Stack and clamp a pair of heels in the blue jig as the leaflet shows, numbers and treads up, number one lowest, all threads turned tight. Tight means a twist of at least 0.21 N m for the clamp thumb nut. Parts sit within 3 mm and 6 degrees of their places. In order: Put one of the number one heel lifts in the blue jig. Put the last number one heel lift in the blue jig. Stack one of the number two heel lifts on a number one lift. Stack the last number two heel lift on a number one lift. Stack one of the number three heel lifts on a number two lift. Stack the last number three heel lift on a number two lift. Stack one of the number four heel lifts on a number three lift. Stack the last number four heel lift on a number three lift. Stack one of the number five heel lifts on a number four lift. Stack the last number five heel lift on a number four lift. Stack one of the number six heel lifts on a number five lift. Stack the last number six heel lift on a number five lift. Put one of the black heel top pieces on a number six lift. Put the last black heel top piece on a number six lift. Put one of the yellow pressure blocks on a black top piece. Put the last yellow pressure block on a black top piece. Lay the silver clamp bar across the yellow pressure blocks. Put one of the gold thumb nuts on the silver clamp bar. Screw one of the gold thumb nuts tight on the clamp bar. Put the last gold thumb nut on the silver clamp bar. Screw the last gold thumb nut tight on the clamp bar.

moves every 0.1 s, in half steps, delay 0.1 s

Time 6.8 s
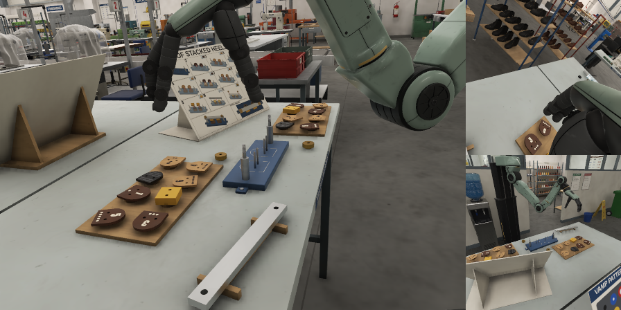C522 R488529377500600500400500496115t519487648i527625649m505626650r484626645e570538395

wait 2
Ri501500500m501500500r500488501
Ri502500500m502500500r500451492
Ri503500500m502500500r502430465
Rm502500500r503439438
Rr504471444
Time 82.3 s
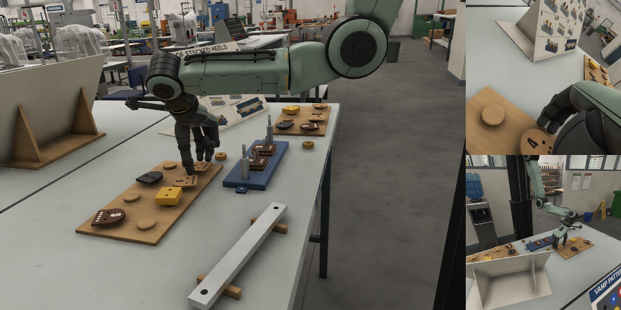C522 R471586452500600500533500594061t519516649i531596650m508597650r487548580e550519413

R500504500t500509500i500491500m500491500
R500502500t500511500i500490500m500490500
Rt501502500i500499500m500499500
Rt501507499i500499499m500498498r500500497
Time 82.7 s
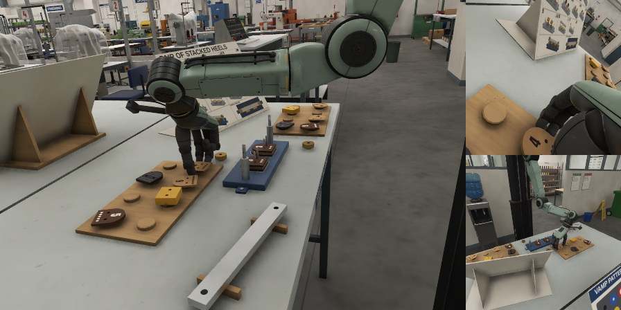C522 R471587452500600500533500594049t519521649i531589650m508590650r487548580e550519413

Rt501514498i499496499m500495498r500500496
R500496500t501515498i499494499m500494498
R506476501t501515497i499492499m500491498r500500496
R518458499500502500500i499491499
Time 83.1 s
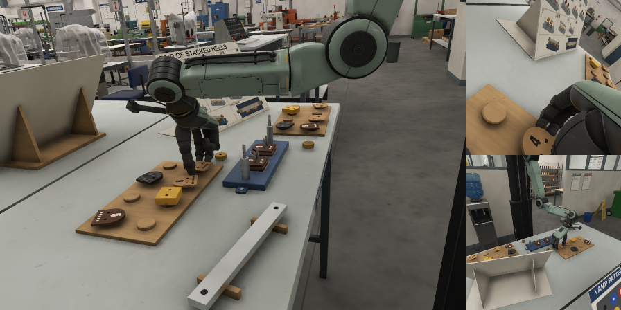C522 R472587452500600500533500594048t520523649i531590650m508591650r487548576e550519413

R553456499500504500500t500515497r500500497
R588464499r500501497
R608470497501498498500
R614472493501492498500r500501497
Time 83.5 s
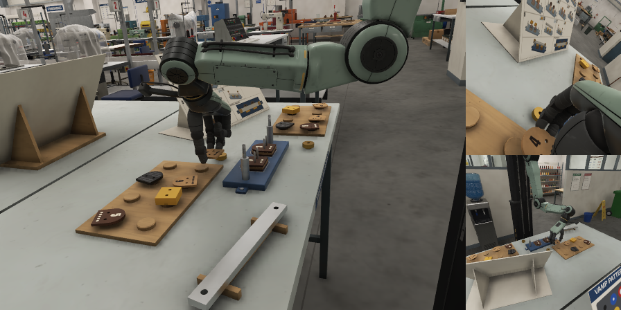C522 R482578452500600500534500594048t519523648i531589650m508590650r487549572e562522412

R601472493
R579476495r500501497
R547500496499502497500
R520522500
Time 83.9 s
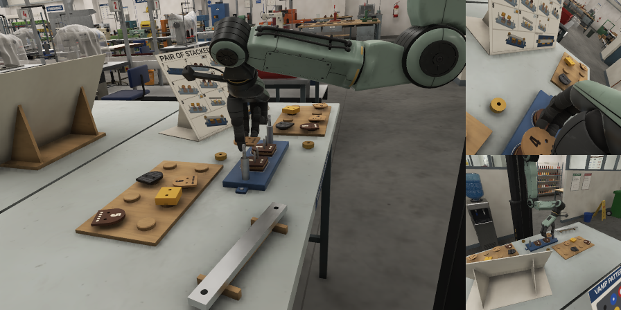C522 R504571450499600500531500595048t519523648i531589650m508590650r487550569e583525409

R504520500501502498500r500501499
hold
R500500500
hold
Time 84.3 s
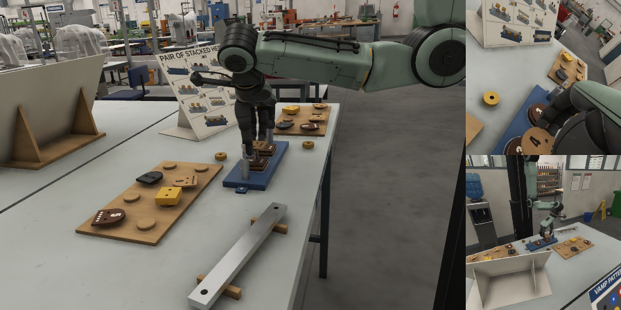C522 R507574450500600500532500595048t519523648i531589650m508590650r487551568e586525409

R500500500
R498502499
R498504499500498500500
R498506499
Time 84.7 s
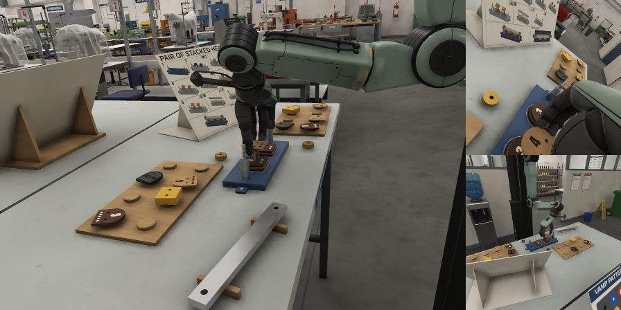C522 R507575450500600500532500595048t519523648i531589650m508590650r487551567e585525409

R501510498
R501512498
R500514500
R500516500
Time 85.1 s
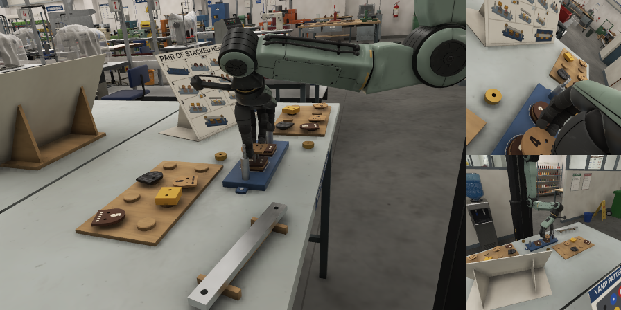C522 R506577450501600500531500595048t519523648i531589650m508590650r487551567e586525409

R500520500
R502524501
R502522501
R500514500
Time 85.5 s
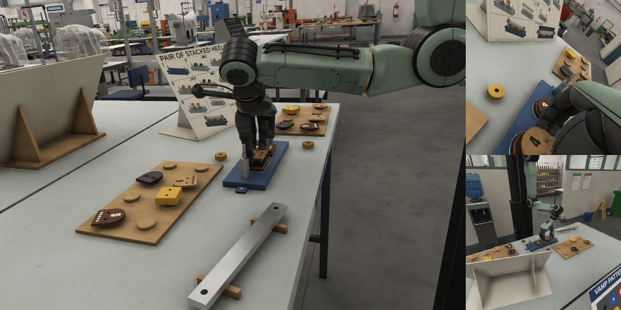C522 R507582450501600500531500595048t519523648i531589650m508590650r487551567e586525409

R500506500t500512498i500494499m500494499
R500502500t500504500i500498500m500498500
R500502500t500499500i500501500m500501500
hold
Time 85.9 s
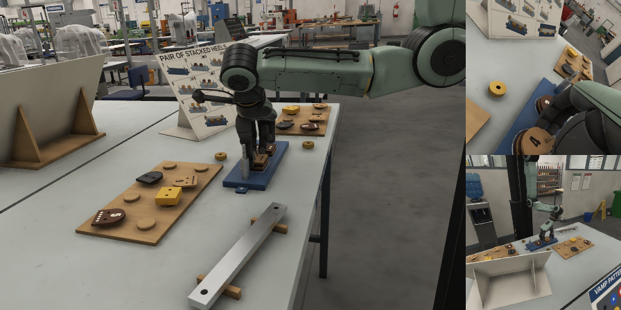C522 R506583450500600500531500595048t519522648i531589650m508590650r487551567e586525409

Rt500499500i500501500m500501500
Ri500501500m500501500
Rt500498500i500503500m500503500
Rt500498500
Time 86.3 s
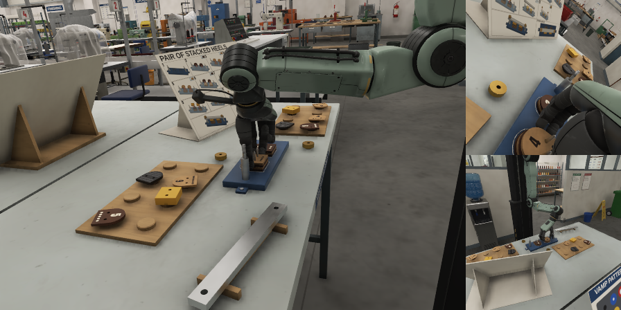C522 R506583450500600500531500595052t519520649i531591650m508592650r487551567e586525409

Rm500501500
Rr500499504
Rr500499506
Rr500499506
Rr500499507
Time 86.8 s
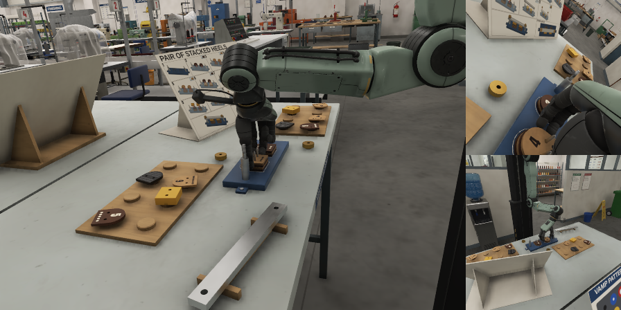C522 R506583450500600500531500595056t519518649i531593650m508594650r487550571e586525409

Rr500499506
Rr500499505
R500496500t501499500i500502500m500502500
R505476504t501496500i500505500m500505500
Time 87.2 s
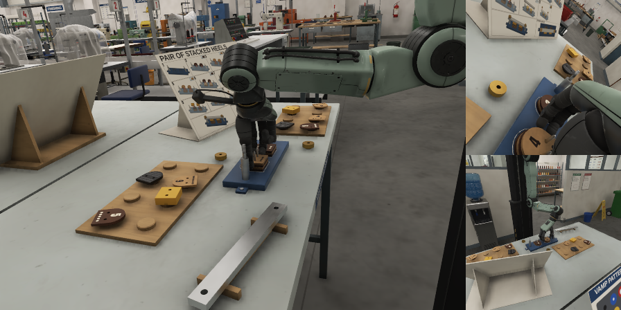C522 R506583450500600500531500595056t519518649i531593650m508594650r487549578e586525409

R512456512500502500500
R530444531500504500500t500497500
R551440548500506500500
R564450565500506500500
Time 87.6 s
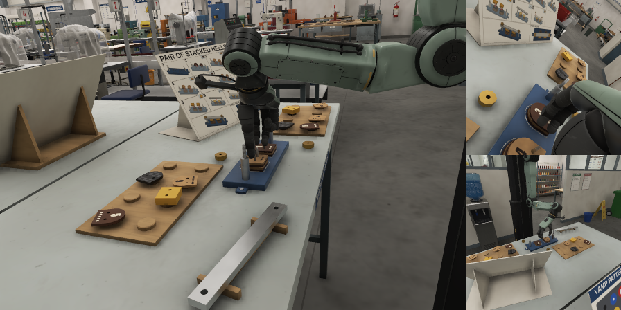C522 R510575453500600500533500595064t520515649i531598650m508598650r487549579e588525408

R568464575500506500500
R567476581
R566484583503504499500
R561490585
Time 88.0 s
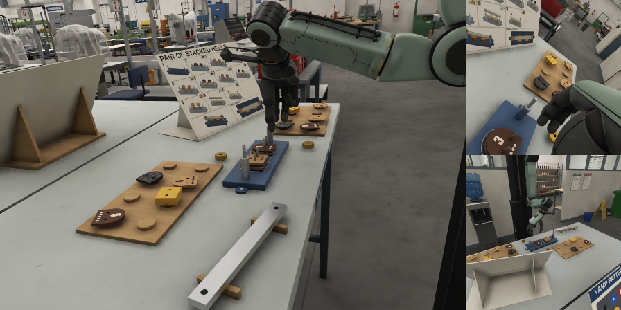C522 R524566469499600498536502593065t520515649i531598650m508598650r487549579e594524404

R554496587503500497500
R551500589503498497500
R551504594503498499500
R549510598503498499500
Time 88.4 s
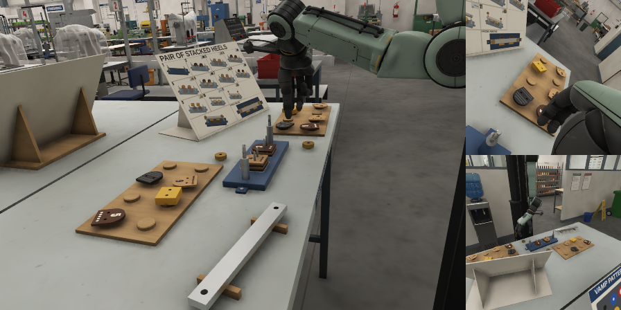C522 R537565488500600499536501593065t520515649i531598650m508598650r487549579e592524402

R549514598503498499500
R551514598
R553516599
R554520597
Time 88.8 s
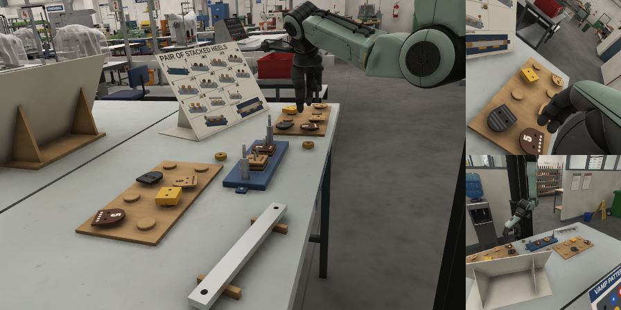C522 R548567509500600498535502594065t520515649i531598650m508598650r487549579e585525408

R555524595504502500500
R549528584504504500500
R541530568503504499500
R530530548
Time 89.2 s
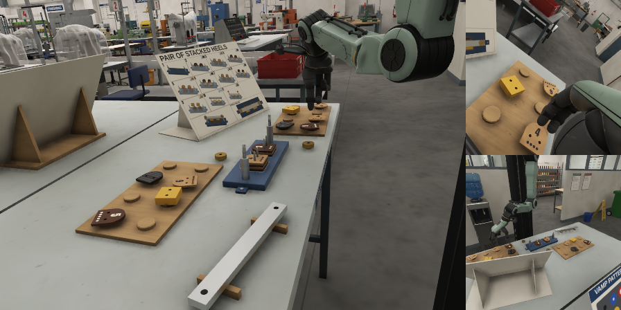C522 R560572530500600499536501593065t520515649i531598650m508598650r487549579e580524419

R516530529503502499500
R507522514
hold
hold
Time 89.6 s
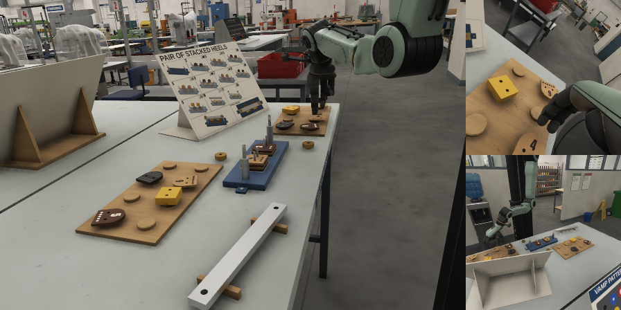C522 R565578537500600499537501593065t520515649i531598650m508598650r487549579e580523425

R498504499
R502514501
R504522502503496499500
R502526501
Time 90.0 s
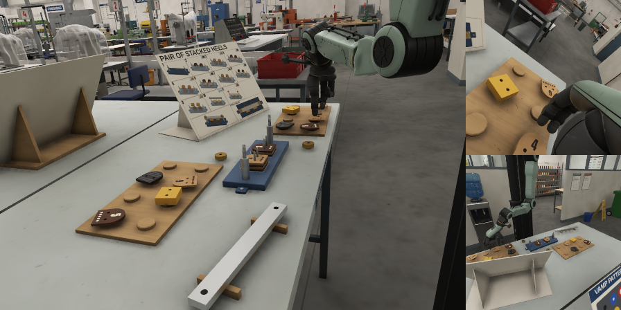C522 R565580537500600500538500593065t520515649i531598650m508598650r487549579e580523425

R500528500
R500522500
R500516500t500503500i500498500m500498500
R500510500t500506500i500495500m500495500
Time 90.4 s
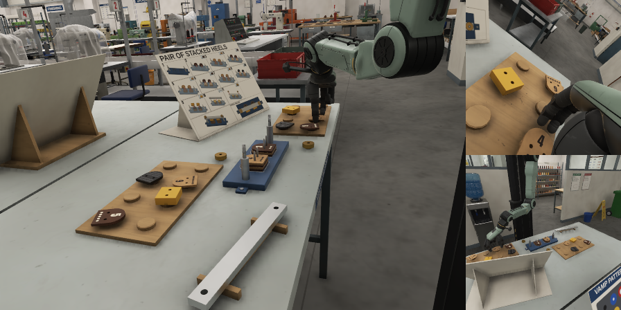C522 R565586538501600500536499593065t520515649i531598650m508598650r487549579e580524424

Rt500509500i500492500m500491500
Rt500510500i500490500m500490500
R500500500t500502500i500499500m500499500
Rt500508499i499498500m500498499r500500498
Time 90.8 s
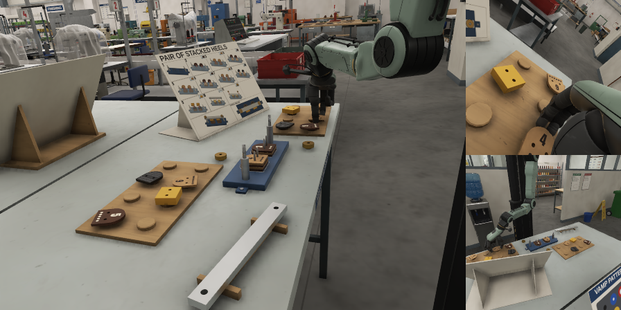C522 R565587538501600501536499593053t520520649i531592650m508592650r487549579e580524424

Rt501514498i499496499m500496498r500500496
R498496499t501515498i499494499m499494498
R496478494499492502500t501516497i499491498m499491498r500500497
R490458483497482501500r500500497
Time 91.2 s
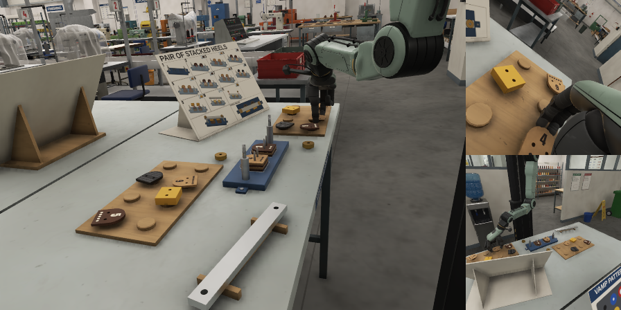C522 R565587538500600501536499593052t520521649i531592650m508593650r487549576e580524424

R476444459498468499500r500500497
R461440435500456500500r500500497
R446446418500450500500r500501497
R437456409500446500500
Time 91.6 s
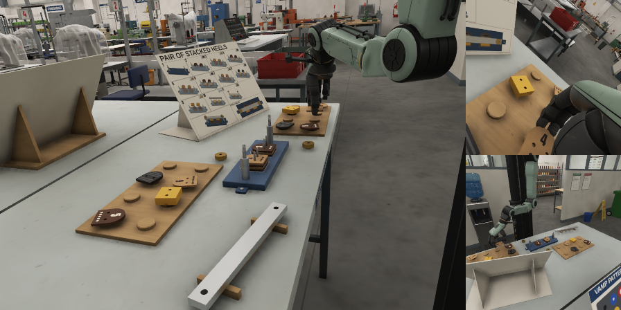C522 R560575529500600500514500599051t520521648i531591650m508592650r487549573e582525415

R430464409497444501500r500501497
R428466410497442501500
R425470411497442501500r500501498
R423476410497442501500
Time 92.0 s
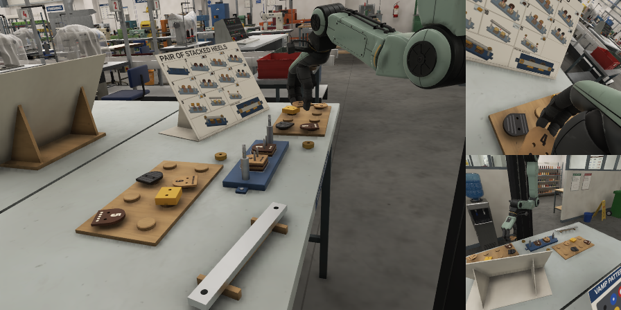C522 R545566509501600501472500596051t520521648i531591650m507592650r487550569e586524402

R423484410497440503500r500502499
R424492408497438503500
R426506409497438501500
R429518413497438501500
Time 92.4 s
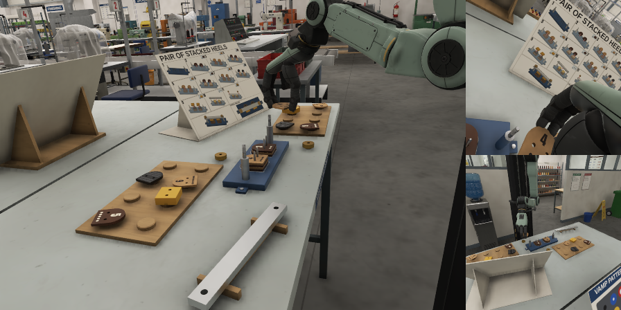C522 R528562489501600501432500574051t520521648i531591650m507592650r487552568e591524396

R443536425497446503500
R458548445497456503500
R477548468497470503500
R490538487499484502500
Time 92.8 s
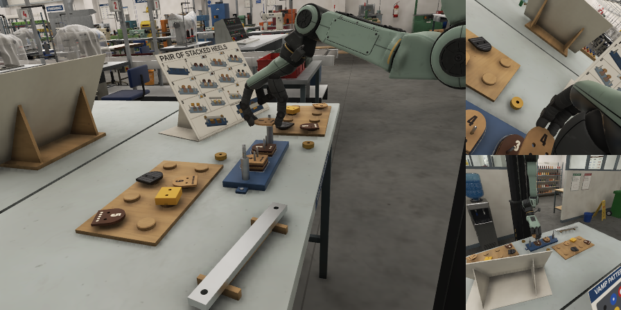C522 R515569473501600501409501540051t520521648i531591650m507592650r487552568e593523396

R497522497499494502500
hold
Rt500516497m501492498
R500500500
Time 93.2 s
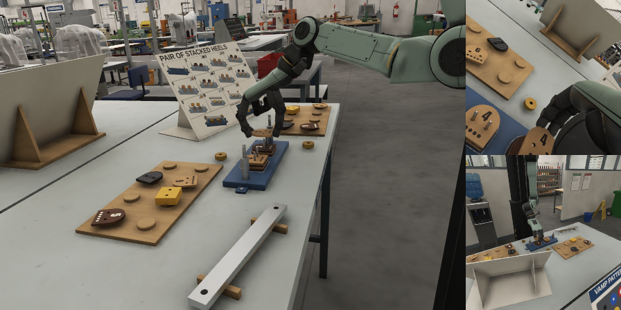C522 R514574472500600500406500533051t520521648i531591650m507592650r487552568e593523396

hold
R501504498500498500500
R501506498500496500500
R501508498
